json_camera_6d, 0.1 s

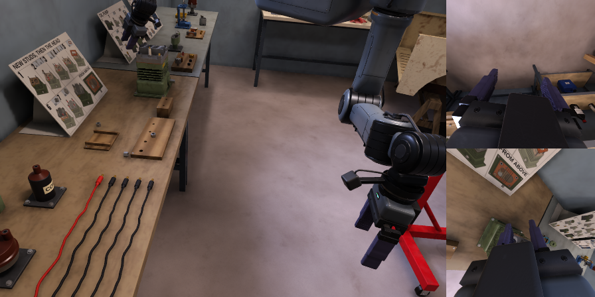R -412 -457 1351, -55 48 69, -50 -84 18, 36. L 285 184 623, -19 84 50, -25 45 -86, 94. Base. Camera 673, 8 -82 -57
{"right": {"position": [-0.412, -0.457, 1.351], "rotation": [-0.669, 0.246, -0.702, -0.503, -0.845, 0.183], "gripper": 0.036}, "left": {"position": [0.285, 0.184, 0.623], "rotation": [0.949, 0.289, -0.123, -0.249, 0.454, -0.856], "gripper": 0.094}, "base": [0.000, 0.000, 0.000]}

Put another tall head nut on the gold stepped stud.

{"right": {"position": [-0.426, -0.412, 1.319], "rotation": [-0.421, 0.490, -0.763, -0.702, -0.709, -0.068], "gripper": 0.036}, "left": {"position": [0.285, 0.184, 0.623], "rotation": [0.949, 0.290, -0.122, -0.249, 0.454, -0.856], "gripper": 0.094}, "base": [0.000, 0.000, 0.000]}
